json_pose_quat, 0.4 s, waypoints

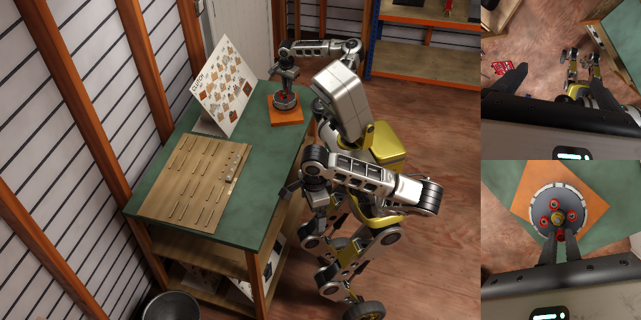R 78 -613 130, 0 1 -100, 60 -80 -1, 15. L 283 287 466, 0 0 -100, 0 -100 0, 110. Base. Camera 550 981 1527, -9 -66 -75, -97 24 -10
{"right": {"position": [0.078, -0.613, 0.130], "rotation": [0.005, -0.948, -0.318, 0.000], "gripper": 0.015}, "left": {"position": [0.283, 0.287, 0.466], "rotation": [0.000, -1.000, 0.000, 0.000], "gripper": 0.110}, "base": [0.000, 0.000, 0.000]}

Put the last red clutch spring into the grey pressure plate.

{"right": {"position": [0.078, -0.613, 0.121], "gripper": 0.000}}
